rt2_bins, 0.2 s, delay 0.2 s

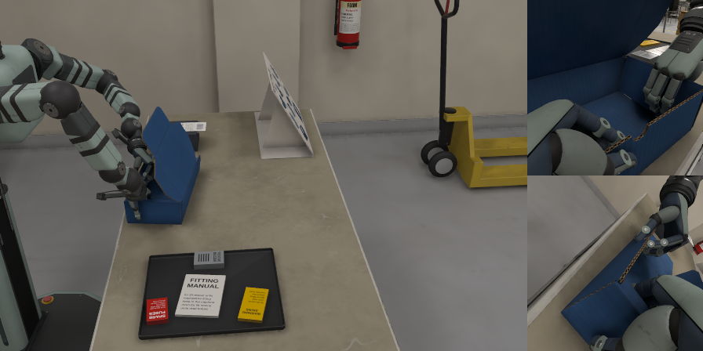R 450 -137 32, 0 1 -100, 1 100 1, 25, tips 13 26 105, 18 64 105, 3 64 105, -10 62 102. L 420 5 58, -25 -70 -67, -95 30 5, 0, tips 14 -34 104, 18 -44 105, 3 -42 105, -10 -40 102. Base. Camera 864 -1530 975, -3 86 -50, 100 2 -1

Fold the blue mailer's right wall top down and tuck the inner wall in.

0 128 127 129 148 128 128 255 131 147 117 128 115 124 128 121 126 128 124 127 128 128 128 128 128 128 254 127 128 128 128 128 128 128 127 129 128 128 128 128 128 128
